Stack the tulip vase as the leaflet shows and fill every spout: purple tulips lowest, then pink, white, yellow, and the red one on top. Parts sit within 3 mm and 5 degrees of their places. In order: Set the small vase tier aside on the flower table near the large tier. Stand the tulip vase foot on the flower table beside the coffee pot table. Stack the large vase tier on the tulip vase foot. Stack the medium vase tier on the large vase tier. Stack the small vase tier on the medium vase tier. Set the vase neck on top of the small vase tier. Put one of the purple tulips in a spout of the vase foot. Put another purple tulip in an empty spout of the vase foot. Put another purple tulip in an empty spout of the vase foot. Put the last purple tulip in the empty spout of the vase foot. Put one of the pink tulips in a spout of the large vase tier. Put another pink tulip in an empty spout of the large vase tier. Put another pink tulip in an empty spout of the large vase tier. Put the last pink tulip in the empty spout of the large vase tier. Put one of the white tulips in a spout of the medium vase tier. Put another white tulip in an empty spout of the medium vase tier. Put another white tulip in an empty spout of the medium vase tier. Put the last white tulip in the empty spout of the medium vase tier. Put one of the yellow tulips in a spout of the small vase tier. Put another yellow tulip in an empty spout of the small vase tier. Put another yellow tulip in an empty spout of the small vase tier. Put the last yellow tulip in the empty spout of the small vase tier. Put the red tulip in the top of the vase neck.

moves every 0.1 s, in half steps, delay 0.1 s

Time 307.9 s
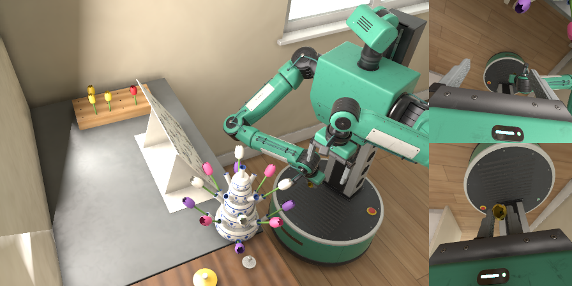C543 R608810514528593525432501573024e530778567 L588716445500600500433500574110e674683419

R452410460483498519500e462404460
R454410461486498517500e465394463
R454410461486500515500e470396470
R452408460489500514500e472392479
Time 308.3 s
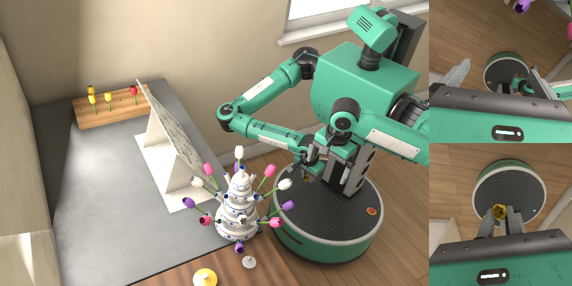C543 R598791504515598514431500573024e522756557 L588716445500600500433500574110e674683419

R454410461489498512500e477392484
R457416463491498510500
R464428471494500507500e488428497
R474448480497500503500e489432502
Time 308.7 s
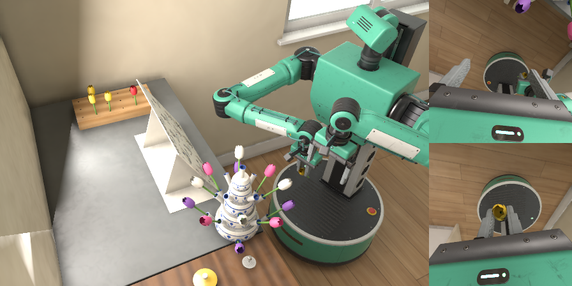C543 R589773496507599507431499572024e517734554 L588716445500600500433500574110e674683419

R484464488e496450499
R493482496
R496492499
hold
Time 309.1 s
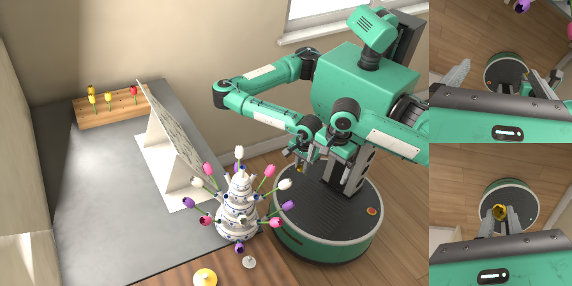C543 R586766494506600506431499572024e516724553 L588716445500600500433500574110e674683419

hold
R502500502
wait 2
R503500505
hold
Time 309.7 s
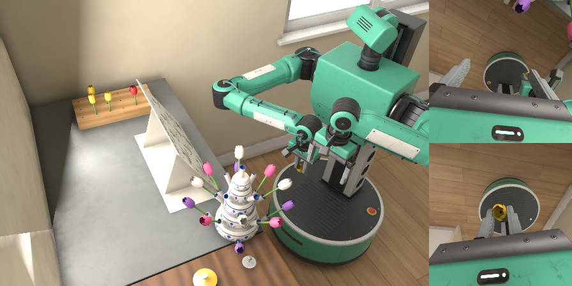C543 R586766493506600506431499572024e516724553 L588716445500600500433500574110e674683419

R502498502
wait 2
L500496502
R500492502e500496500 L500492502e496496499
R500486502e500488500 L502486502e496488499
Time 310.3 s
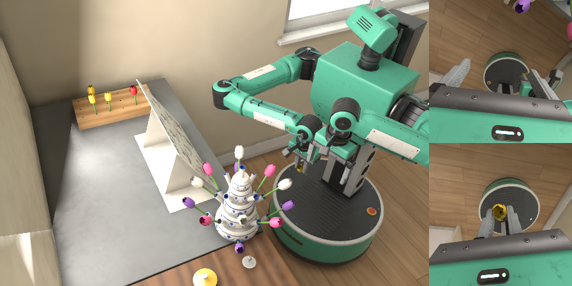C543 R586766494506600506431499572024e516724553 L588716445500600500433500574110e674683419

R502480502e500480500 L501478504e498482500
R502474502e500476500 L501472504e496476499
R500466502e500470500 L500466502e496468499
R500460502e500464502 L500460502e498462500
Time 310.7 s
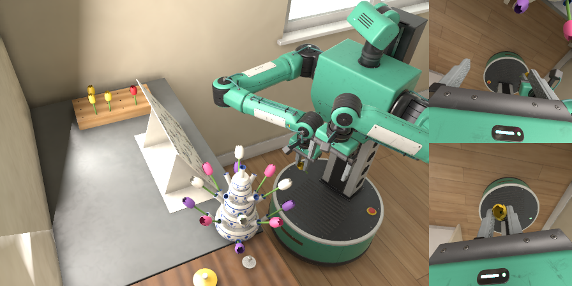C543 R586762494506600507431499572024e516720553 L588712445500600500433500574110e674679419

R500454502e500458500 L502456502e498458502
R502448502e500454500 L502448502e496458501
R502446502e500454500 L502446502e496456501
R502450502e500456500 L499450504e496456501
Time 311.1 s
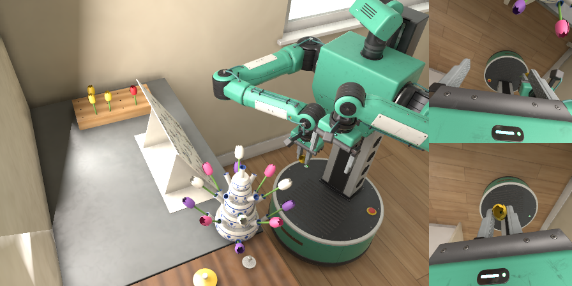C543 R586753494506600506431499572024e516711553 L588703445500600500433500574110e674670419

R500454502e500458500 L499452504e496458501
R500460502e500462500 L501458504e496462499
R500456502e500460500 L502456502e496460499
R501454504e500458500 L502456502e496458499
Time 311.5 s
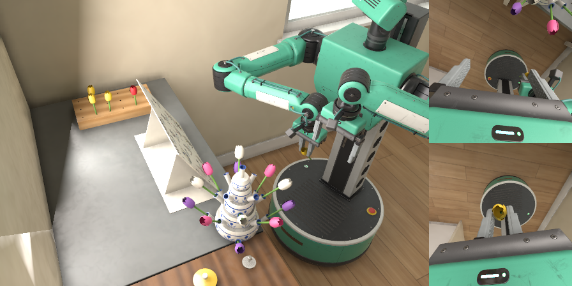C543 R586743493506600506431499572024e516701553 L588693445500600500433500574110e674661419

R501454504e500456500 L502454502e496456499
R502456502e500458500 L501454504e496456499
R500454502e500456500 L500452502e496456501
R500456502e500460500 L500456502e496460501
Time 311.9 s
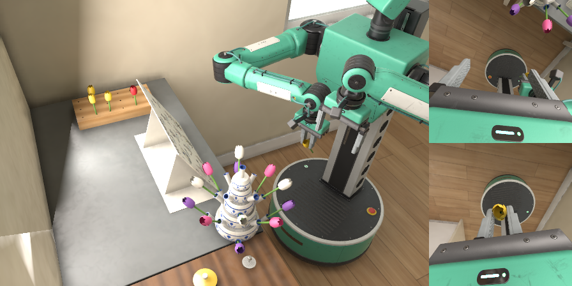C543 R586734494506600506431499572024e516692553 L588683445500600500433500574110e674651419

R500458502e500462500 L501458504e496462499
R502456502e500460500 L501456504e496460499
R502456502e500458500 L502456502e496458499
R501454504e500456500 L502454502e496458499
